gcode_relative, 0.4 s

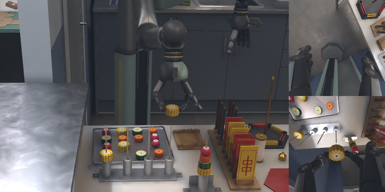R 555 -712 259, 14 -17 -97, 78 62 0, 38, tips 0 -30 145, 23 84 143, 0 26 146, -23 85 143. L 481 -62 280, 0 0 -100, 0 -100 0, 126, tips 0 76 145, 23 -74 147, 0 -74 147, -23 -74 147. Base. Camera 1195 -1807 855, -52 75 -41, 82 57 2

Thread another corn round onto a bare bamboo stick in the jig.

T1 G91 G1 X0.4 Y-1.1 Z-21.3 A-0.4 B0.0 C0.0 S23.3
